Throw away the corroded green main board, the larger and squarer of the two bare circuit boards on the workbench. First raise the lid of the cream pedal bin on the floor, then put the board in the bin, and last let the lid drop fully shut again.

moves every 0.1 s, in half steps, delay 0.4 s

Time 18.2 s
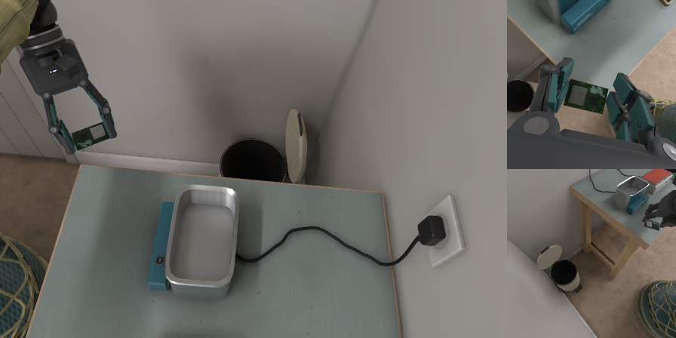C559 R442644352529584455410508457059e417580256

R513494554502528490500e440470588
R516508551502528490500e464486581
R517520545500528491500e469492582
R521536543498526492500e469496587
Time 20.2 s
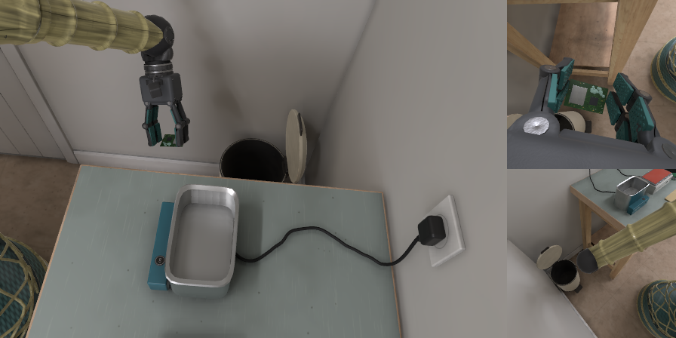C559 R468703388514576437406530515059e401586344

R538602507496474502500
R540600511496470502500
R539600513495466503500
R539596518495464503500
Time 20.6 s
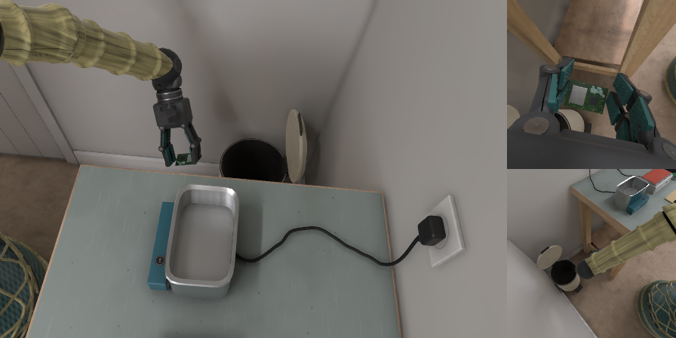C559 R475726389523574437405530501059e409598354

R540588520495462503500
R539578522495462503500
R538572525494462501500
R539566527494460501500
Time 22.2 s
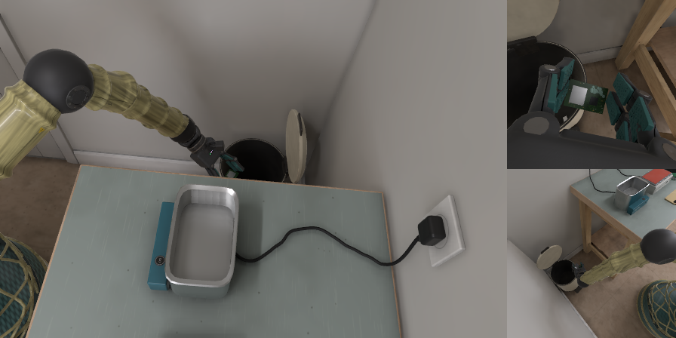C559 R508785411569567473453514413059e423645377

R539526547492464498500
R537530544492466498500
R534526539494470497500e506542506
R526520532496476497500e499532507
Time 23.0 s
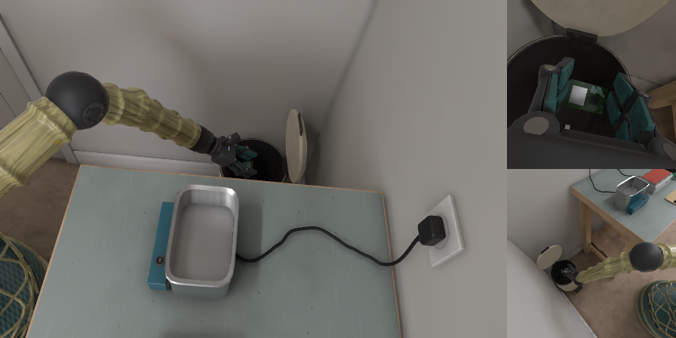C559 R524797430578563502501502400059e425663381

hold
hold
R500500500
R502500499
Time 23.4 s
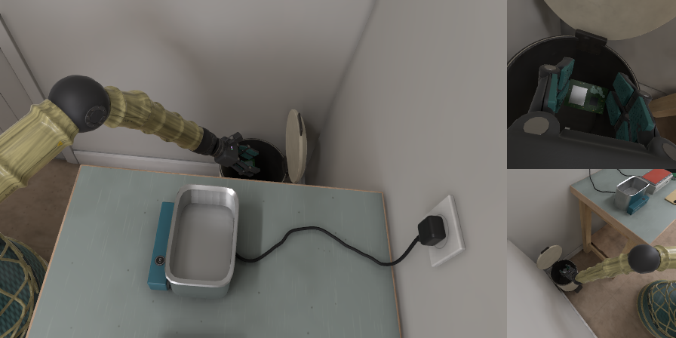C559 R526798432578563506507501400059e425666382

hold
R502500499
hold
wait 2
R500512509500498500500
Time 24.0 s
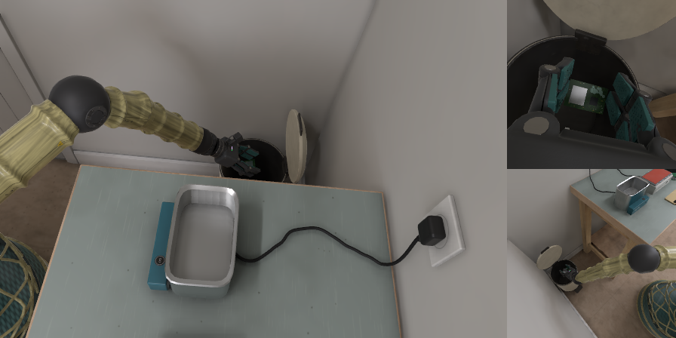C559 R526799432578563506507501400059e426666381

R502526517500494500500
R503536519498490501500
R503534519498490501500
R503530519500492500500
R501524515500494500515
R500512509
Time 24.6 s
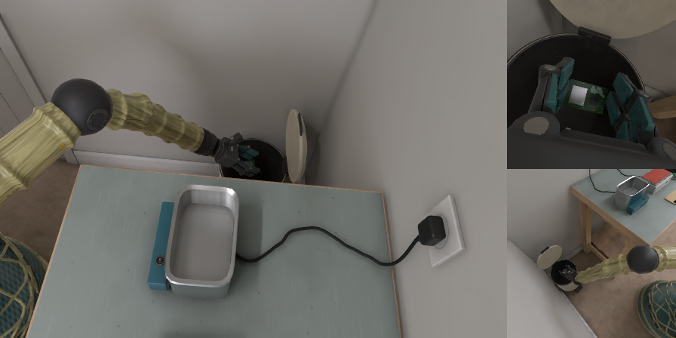C559 R526801434578563507509501400059e426670382

hold
hold
hold
hold
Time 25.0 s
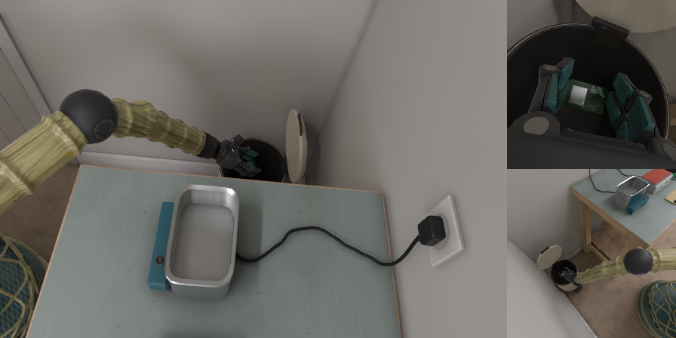C559 R527808437577563511514500401062e427677381

R495480498
R487460498e483454507
R478434496e480430506
R475422495500500500500e500414484
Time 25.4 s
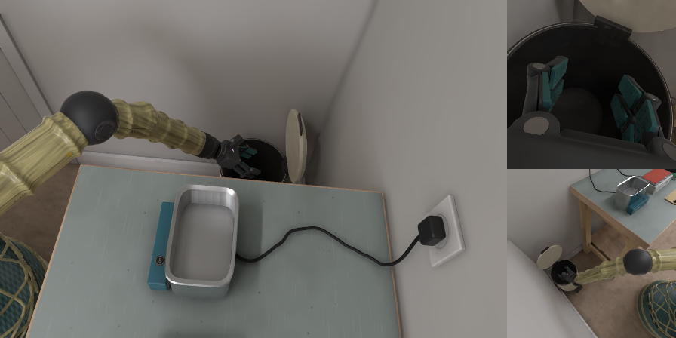C559 R527809438577563512515500401074e427677381

R479408495502498499500e506402472
R486400494503496501500e496400475
R498394496506496503500e494402472
R514398497507494505460e503412462
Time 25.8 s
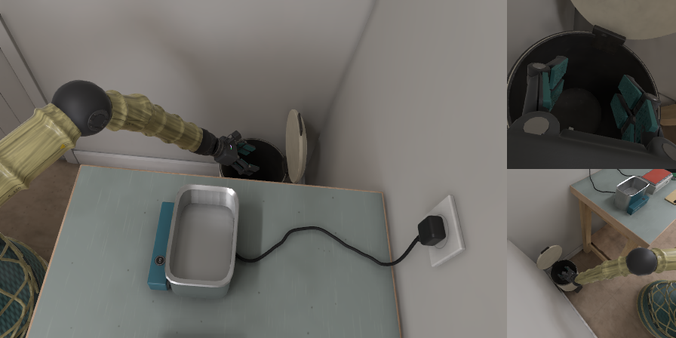C559 R524801437577563512515500401074e425669383

R528402497510490506460e515422451
R538404498512490505460e524430442
R546404498514490506460e531438434
R549406499514488506465e533444430
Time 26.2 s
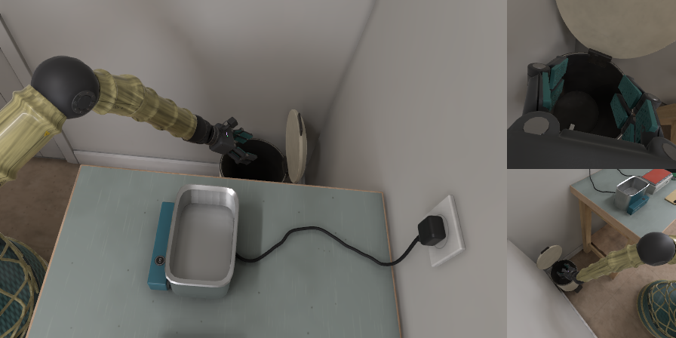C559 R521779436576563516518503402074e425647377

R546406498514486506500e534450428
R547406500514486506500e532456429
R554412499513488507500e529468439
R562420501512490505500e522480457
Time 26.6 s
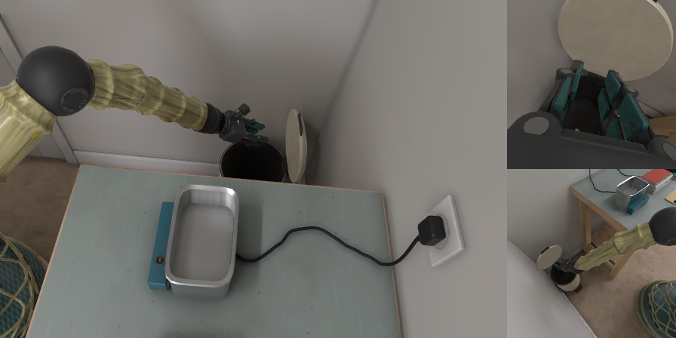C559 R529758436572564527524512404034e429632365

R572438503511492503500e513502486
R581456502505494502500
R581476502503498501500
R577488504e502556542
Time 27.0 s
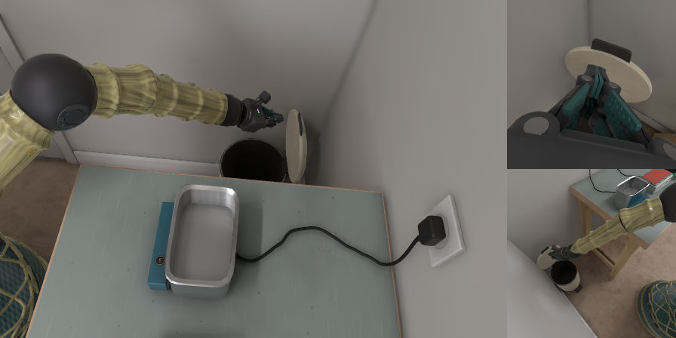C559 R539739436566564539532523408000e435622351

R574502504e507568539
R565514506e514572531
R546536505e522564511
R522552502501500497500e526550498
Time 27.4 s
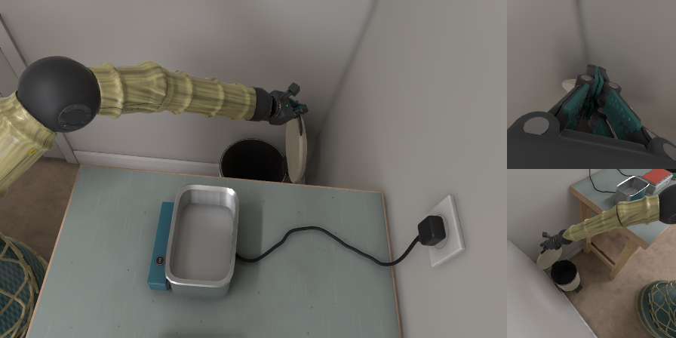C559 R556728436563563545536528411000e435626354

R497556499
R474544498
R455524497
R442508497
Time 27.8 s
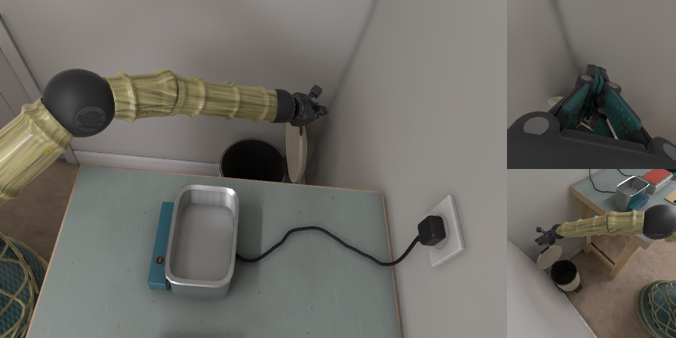C559 R570732437563563545536529411000e438641361

R430504496
R427504496
R427506496
R427508496
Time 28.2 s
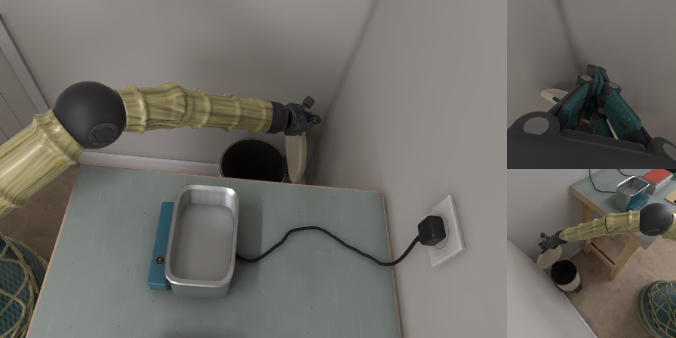C559 R565741437563562546536528411000e442641356

R442508497
R462506497
R482504500
hold
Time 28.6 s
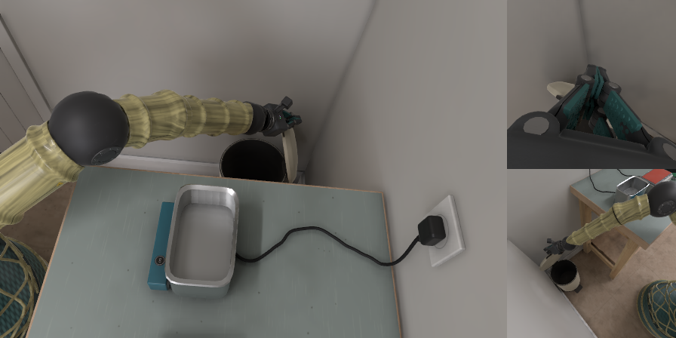C559 R550742436564562545536528411000e447632342

hold
hold
hold
hold
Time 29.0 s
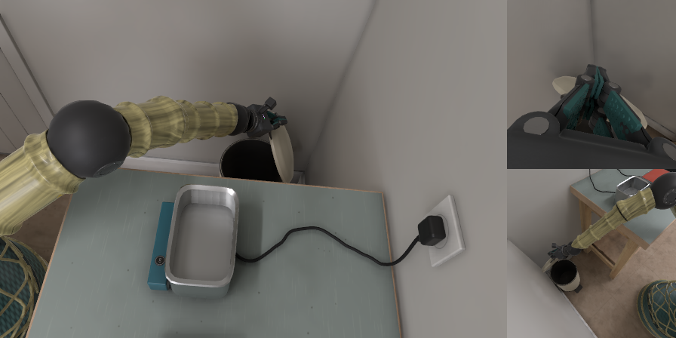C559 R541743435564562546536528411000e449629336

R499498498
hold
hold
hold
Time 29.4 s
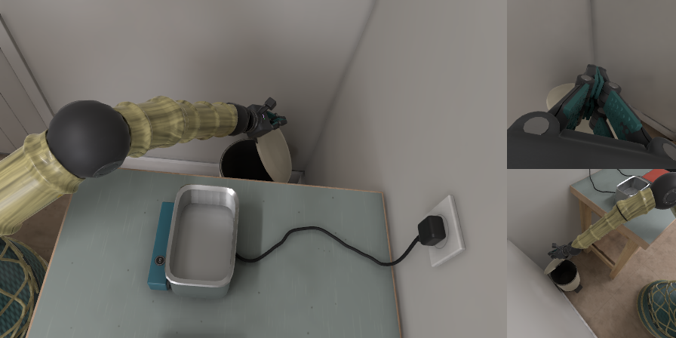C559 R541743435563562546536528411000e449629336

hold
hold
hold
hold
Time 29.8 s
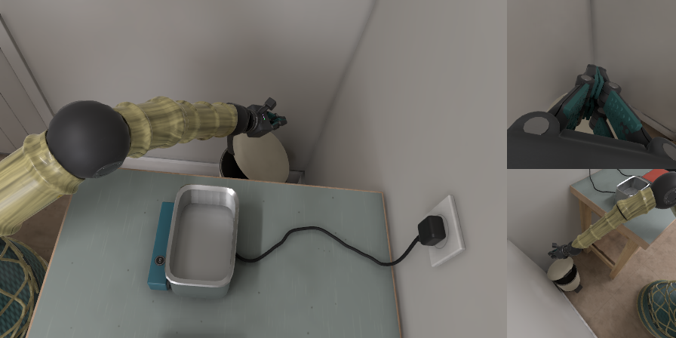C559 R541743435563562546536529411000e449629336

hold
R484490495498500501540e483478511
R463478490495500503540e462452518
R441462484488498504540
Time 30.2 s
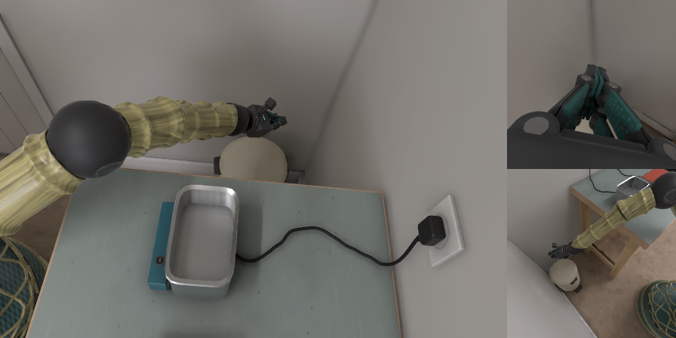C559 R541743435563563546536528411000e449629336

R427454478487498505540
R423450475488500507540
R431456476488502507540
R448468483489502506534
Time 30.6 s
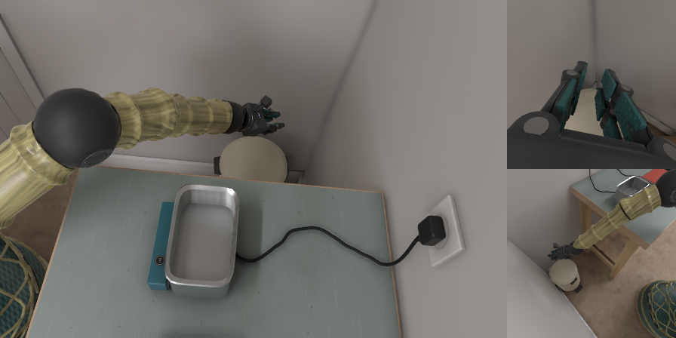C559 R535740434562564544536527411036e445624337

R464478487493500504500
R483490493
R494498497
R496502502498500501500
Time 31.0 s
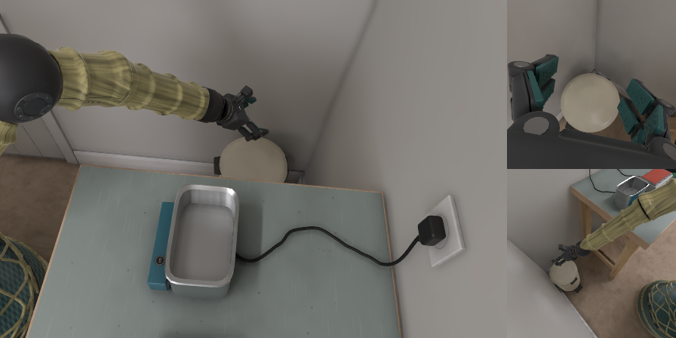C559 R520730429560570539536520409099e428607344

hold
R500500500
hold
hold
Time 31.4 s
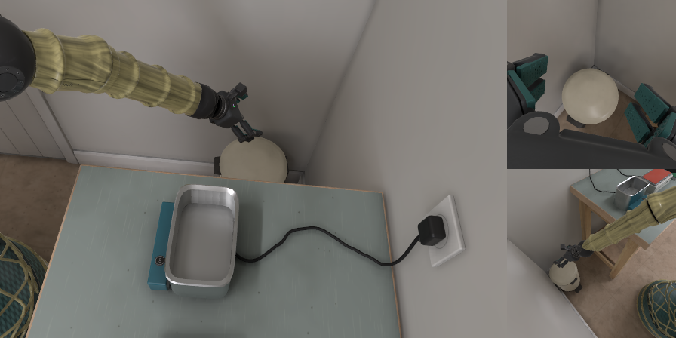C559 R517728427559572538535519408112e420602348

hold
hold
hold
hold
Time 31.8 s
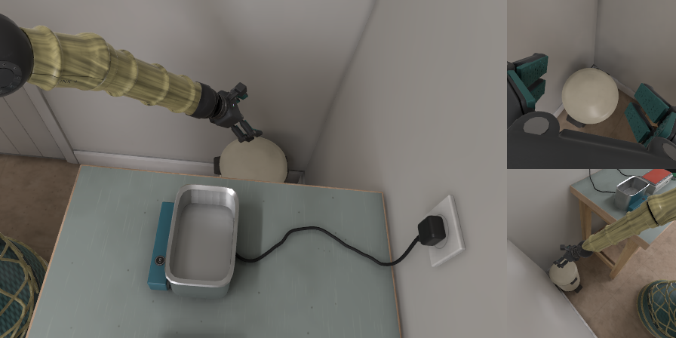C559 R517729428559572537535519408112e418602350

hold
hold
hold
hold
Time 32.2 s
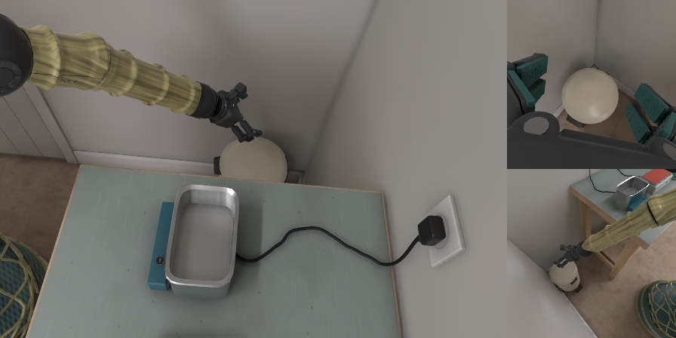C559 R517729428559572537535519408112e418602350

hold
hold
hold
hold
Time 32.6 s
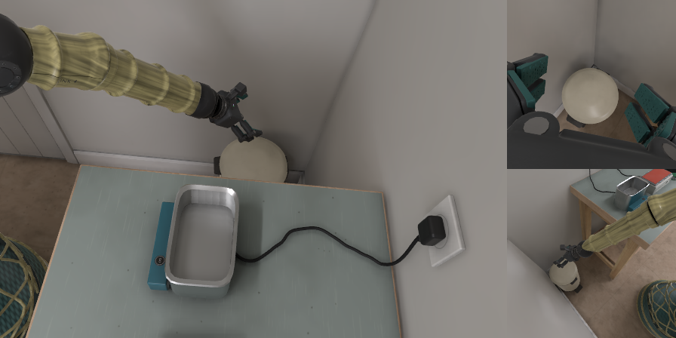C559 R517729428559572537535519408112e418602350

done
